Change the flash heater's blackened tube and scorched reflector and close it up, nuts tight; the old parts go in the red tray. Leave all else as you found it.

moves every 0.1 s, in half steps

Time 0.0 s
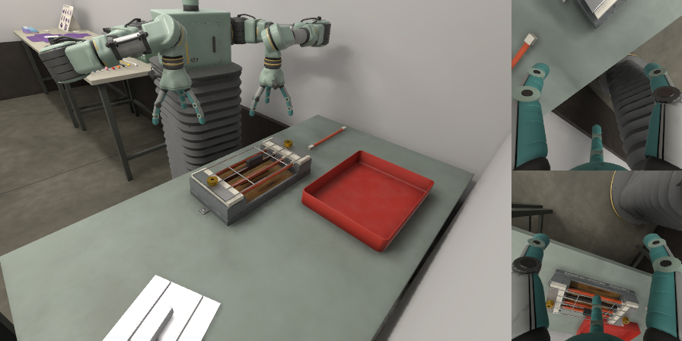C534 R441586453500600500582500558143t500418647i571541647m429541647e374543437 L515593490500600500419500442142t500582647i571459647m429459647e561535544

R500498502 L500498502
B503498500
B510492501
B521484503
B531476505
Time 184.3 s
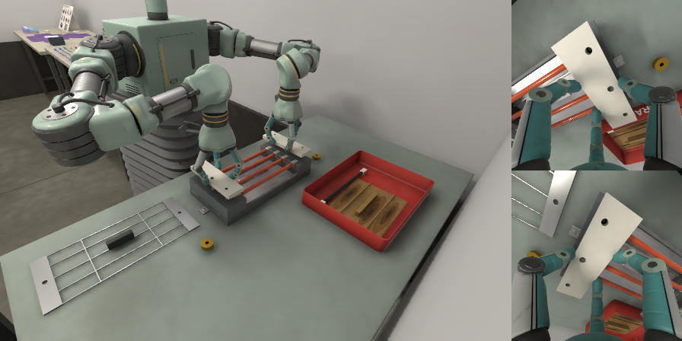C534 R478603396501600500572499569058t500457647i529518646m472517646e421552355 L525603442500600500572500570058t500543647i529483646m471483646e545550509

R498510502 L498508502
R498510502 L498510502
R498510502 L498510504
R500508502 L498510504
R500508502 L500510504
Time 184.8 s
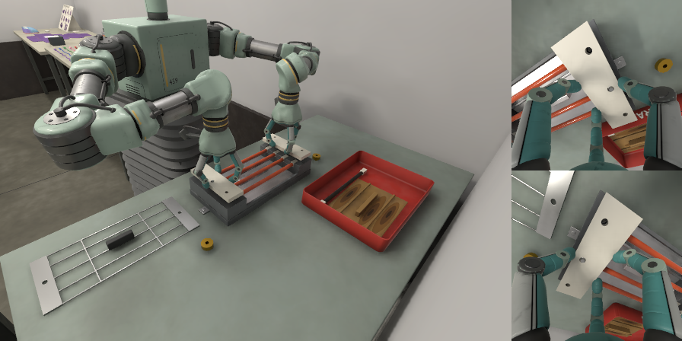C534 R478606396501600500572500569058t500457647i529518646m472517646e421554355 L525606442500600500572500570058t500543647i529483646m471483646e545552509

R500508502 L500510502
R498510504 L500510502
R498510504 L498510502
R498510502 L498508502
R498508502 L498508502
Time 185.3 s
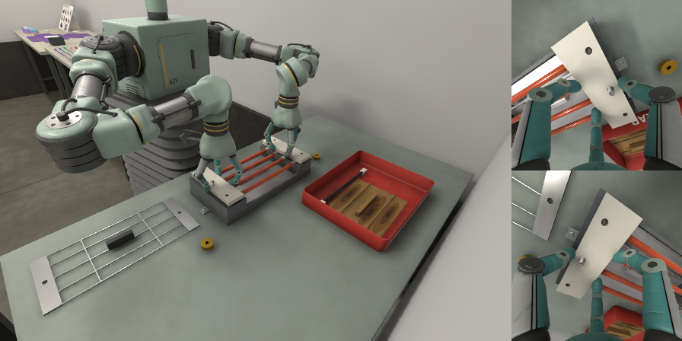C534 R478608396501600500572499569058t500457647i529518646m472517646e421556356 L525608442500600500572500570058t500543647i529483646m471483646e545554509

R498506502 L498506502
L498504502
hold
R498498502
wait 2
Rt500510498i497495499m502495499 Lt500490498i498505499m502505499
Rt500500501i499500500m501500500 Lt500501500i499500500m501500500
Rt500498500i501501500m499501500 Lt500501500i501499500m499499500
Rt500497500i503501500m497501500 Lt500502500i503499500m497499500
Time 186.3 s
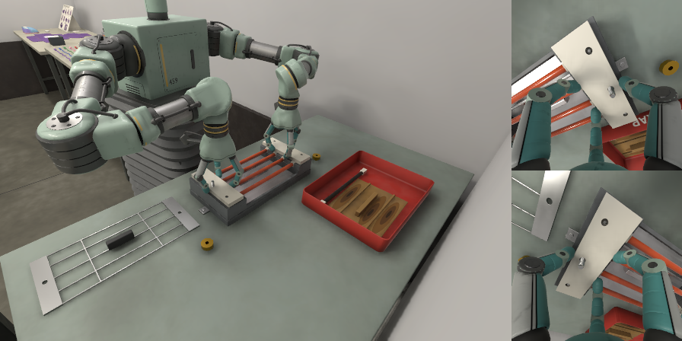C534 R478609396501600500572500569060t500455647i529519646m471519646e420556356 L525609442500600500572500570060t500545647i529482646m471481646e544555509

R500500502t500497499i504501500m496501500 Lt500503500i504499500m496499500
Rt500493499i511505500m488505500 Lt500507500i512494500m488495500
Rt500494500i512506501m488506501 Lt500508500i512494501m488494501
Rt500498501i510505501 Lt500503500
Rt500501500i508504500m495502500 Lt500499500
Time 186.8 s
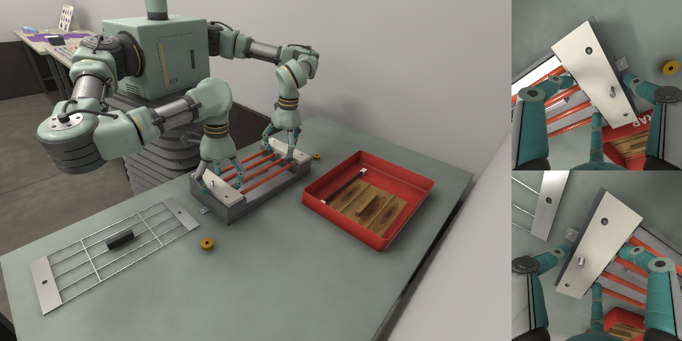C534 R478609396501600500572500569082t500448647i540524646m459524647e421557356 L525609442500600500572500570083t500553647i541476647m459476647e544555509

Ri505502500 Lm498499500
Ri501500500 Lt500498500
hold
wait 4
R498486502 L498490502
R498470502 L498472502
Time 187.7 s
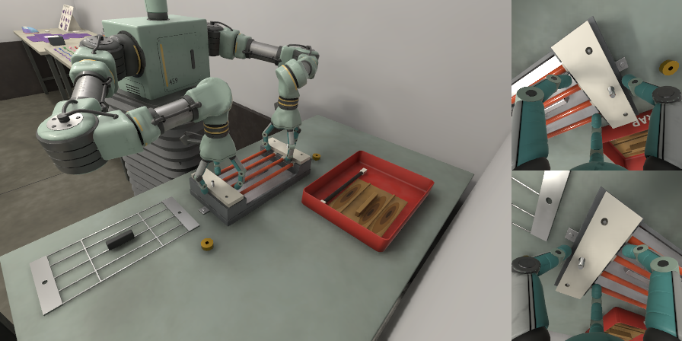C534 R478609396501600500572500569085t500450646i544525647m457525646e421557356 L525609442500600500572500570084t500550647i543475647m457475647e544555509

R496450502t500509500i493496500m507496500 L500452502t500492500i493504500m507504500
R494436500500498498500t500512500i490494500m511494500 L500436504t500488500i490506500m510506500
R483438491500488498500t500512500i490494500m511494500 L511434507500494500500t500488500i490506500m510506500
R462450479500472500500t500512500i490494500m510494500 L525444514500486500500t500488500i490506500m510506500
R435472461498450500500t500512500i490494500m510494500 L546464523500474500500t500497499i497502499m503502499
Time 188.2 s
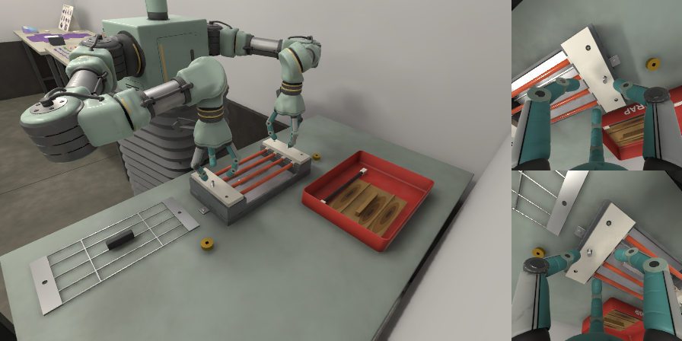C534 R474598394501600500566499575055t500466646i531518647m470518646e418550354 L528598443500600500569500573055t500535647i531482647m469482647e545547510

R409492443498430500500t500507500m506496500 L563484531500464500500t500493498i491505498m509505498
R392510432498416500500t500503499i494497499m505497499 L575504538500458500500t500499500i499501500m501501500
R384522427498408502500t500503500i497499500m502499500 L583518542500454500500t500494499i494504499m506503499
R380532425498406502500i497498499m503498499 L587534541500452500500t500499501i500500501m501501501
R382538425498406502500t500507498i491495497m509495497 L589544541500452498500t500497499i495503499m504503499
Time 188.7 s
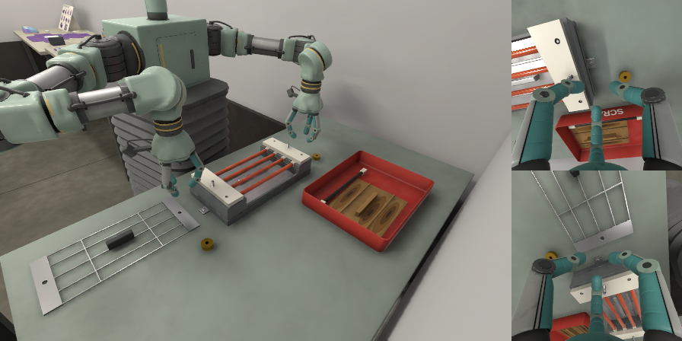C534 R452602379501600499511500599038t500474646i524514646m476513646e391546351 L544600450499600500543500590044t500530646i526485646m474485646e547548519

R382542425500408502500t500501500i498499500m502499500 L587556541500452498500t500502501i501499501m499500501
R384544427500408502500t500505498i493496498m506497498 L579566538498456498500t500501501
R386546429498410500500t500497501i503502502m497502502 L565570533498464498500
R392544432498414500500 L544566523500476500500
R405540441498424500500m496502502 L525548514500486500500
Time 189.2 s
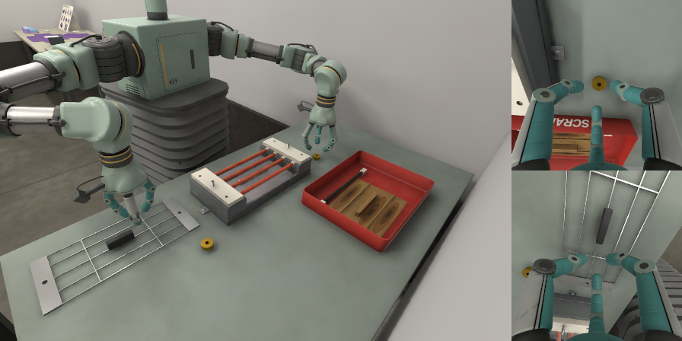C534 R429611364501600500450500587035t500474646i522513646m478513646e361545358 L558614457500600500518500598046t500531647i526485647m473485647e547557527

R424532454498440500500t500499501 L511528507
R450520470498458500500i501500500 L502510504
R473510486
hold
hold
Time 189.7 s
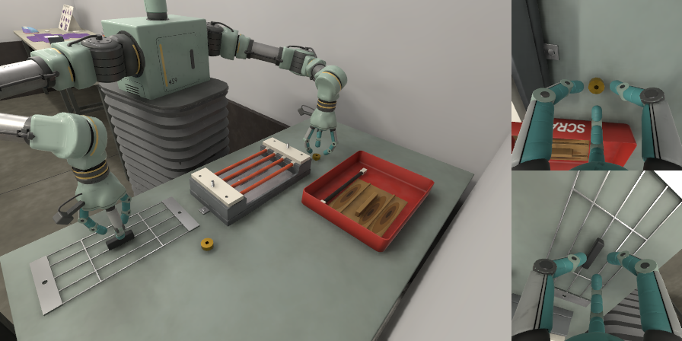C534 R421616358501600500431501572037t500474647i523513647m477513647e351544363 L559616457500600500516500599046t500531647i526485647m473485647e547559527

R500496502
hold
R500498502
R500506500500502502500
R502518500500504502500
R502526500
R500528502
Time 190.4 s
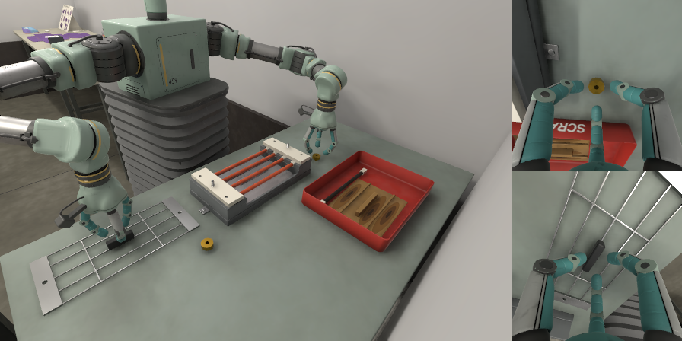C534 R421618358500600500432500573037t500474647i523513647m477513647e352545362 L559616457500600500517500599046t500531647i526484647m473485647e547559527

R498524502
R498518502500500500500
R500510502
R500504502
hold
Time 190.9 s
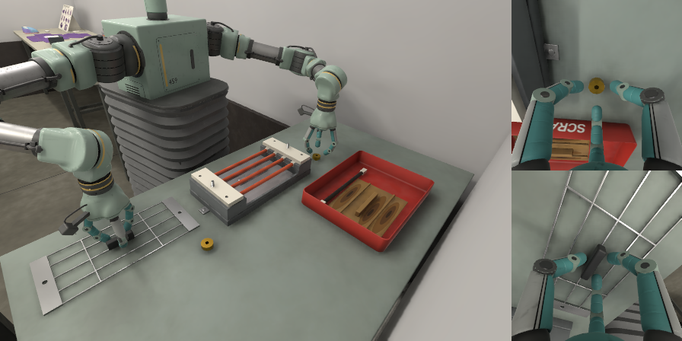C534 R421622358500600500432500574037t500474647i523513647m477513647e353545362 L559616457500600500517500599046t500531647i526484647m473485647e547559527

Rt500504500i496498500m503498500
Rt500505500m504498500
Rt500505500i496498500m504498500
Rt500505500i496497500m504498500
Rt500505500i496497500m504498500
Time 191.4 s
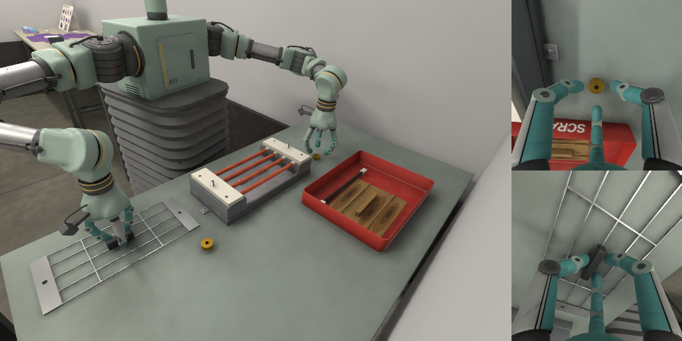C534 R421622358500600500432500574027t500479647i518511647m481511647e353545362 L559616457500600500517500599046t500531647i526484647m473485647e547559527

Rt500500499i496497500m504497500
Rt500499499i495498500m504497500
Ri495498500m504497500
Ri495497500m505497500
Ri495497500m505497500
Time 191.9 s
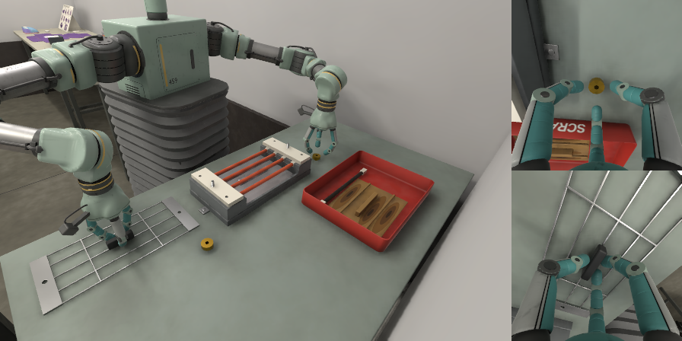C534 R421622358500600500432500574019t500479646i512508647m487508647e353545362 L559616457500600500517500599046t500531647i526485647m473485647e547559527

Ri499499499m505497499
Rm506496499
Rm506496499
Ri501500500
Ri499499500m502498499
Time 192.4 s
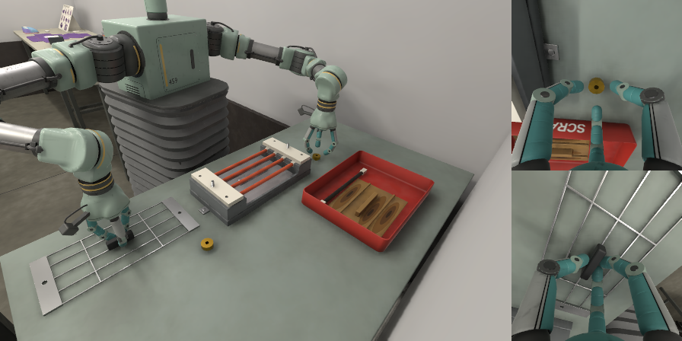C534 R421622358500600500432500574014t500478646i511507646m492506648e353545362 L559616457500600500517500599046t500531647i526484647m473485647e547559527

Rt500512495i485491491m515490489
Rt500524488i473484479m527483476
Rt500531481i468481470m533479466
Rm531480468
Rt500529482m532480467
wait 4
R500492504
hold
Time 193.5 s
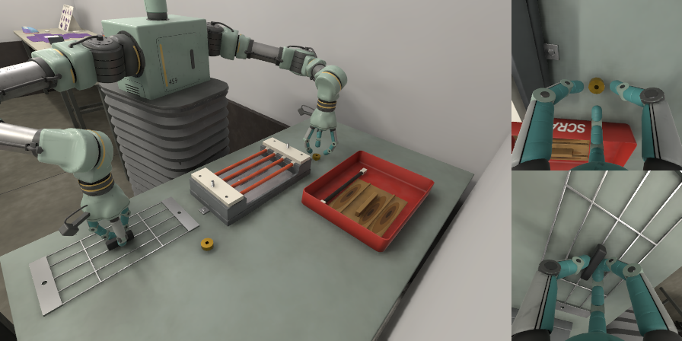C534 R421622358500600500432500574006t500481645i506505644m496504645e353545362 L559616457500600500517500599046t500531647i526484647m473485647e547559527

hold
hold
R500480502
R500466502
R502446504
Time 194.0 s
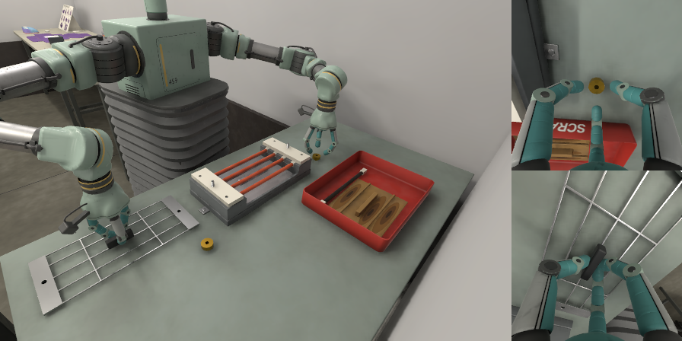C534 R421621358500600500432500574006t500481645i506505644m496504645e353545362 L559616457500600500517500599046t500531647i526485647m473485647e547559527

R507428510
R520414521
R537404531e533486481
R554408546e556488472
R568414555e577486462
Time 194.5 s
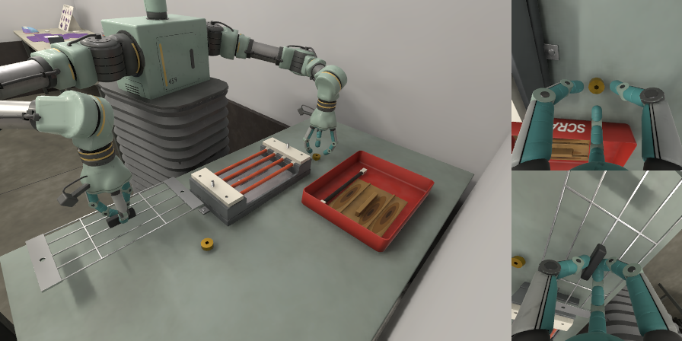C534 R426605362500600500432500574006t500481645i506505644m496504645e356543361 L559616457500600500517500599046t500531647i526485647m473485647e547559527

R579426564e595488461
R586434570e607486462
R588444573500498500500e620484465
R590452575e626484468
R592460575
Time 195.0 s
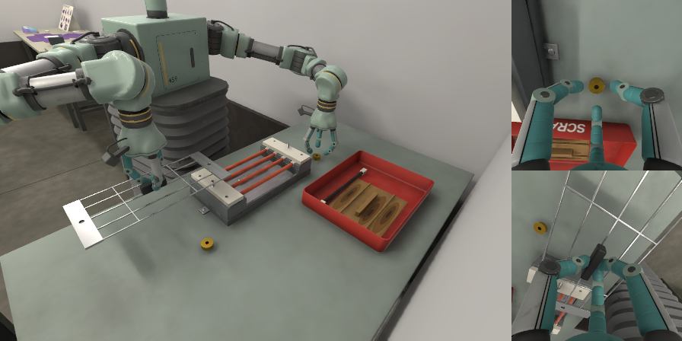C534 R443592375500600500432500573006t500481645i506505644m496504645e377540353 L559617457500600500517500599046t500531647i526484647m473485647e546559527

R594462577
R596468579
R596474579
R596480579
R596484579
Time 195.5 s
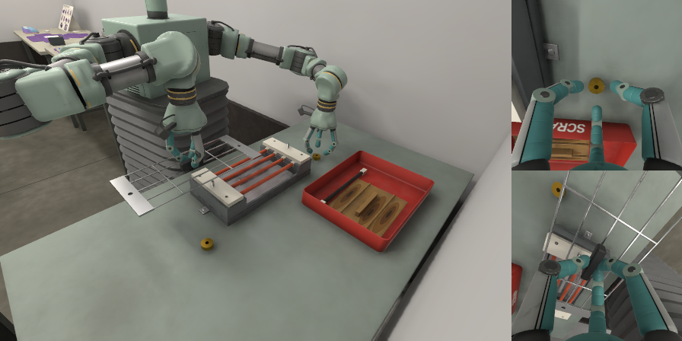C534 R463587391499600500432500573006t500481645i506504644m496504645e406538352 L559616457500600500517500599046t500531647i526484647m473485647e546559527

R596488579
R596492579500498498500
R596498579
R596506579
R594514577
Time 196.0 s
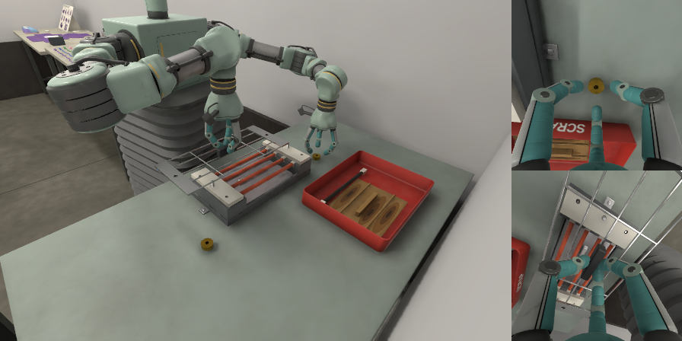C534 R483587407499600500431500572006t500481645i506504644m496504645e434538359 L559616457500600500517500599046t500531647i526484647m473485647e546559527

R590522573
R579532564
R562540553
R541544535
R522540520
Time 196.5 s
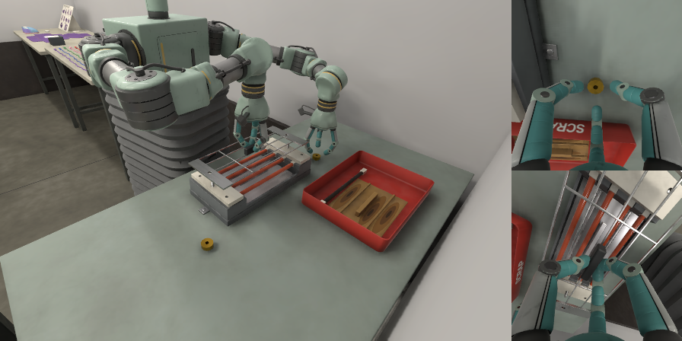C534 R499594420499600500431500572006t500481645i506505644m496504645e451542370 L559617458500600500517500599046t500531647i526484647m473485647e547559527

R507526508
hold
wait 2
R498494500
hold
R498496498
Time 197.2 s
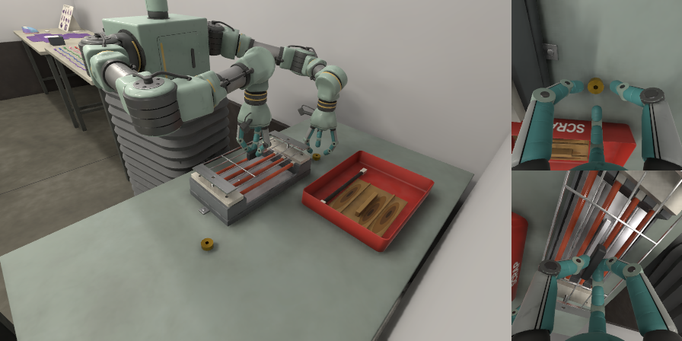C534 R501598421500600500431500572006t500481645i506504644m496504645e452545371 L559616458500600500517500599046t500531647i526484647m473485647e547559527

hold
R496496498
hold
hold
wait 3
R496498502500502500500
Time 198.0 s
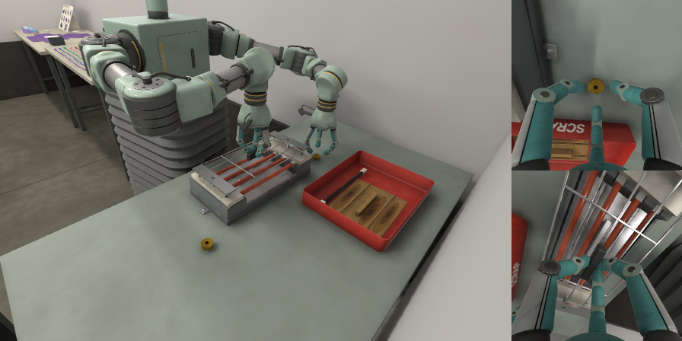C534 R501598420500600500431500572006t500481645i506504644m496504645e452545370 L559617457500600500517500599046t500531647i526484647m473485647e546559527

R496502502
R496506502
R498508500
R498508500
R498508500
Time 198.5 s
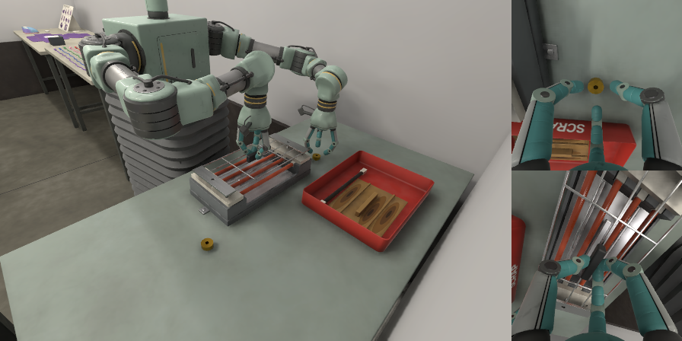C534 R501601421500600500432500573006t500481645i506505644m496504645e452546370 L559616457500600500517500599046t500531647i526484647m473485647e546559527

R496510500
R496510500
R496510500
R498508500
R498508500
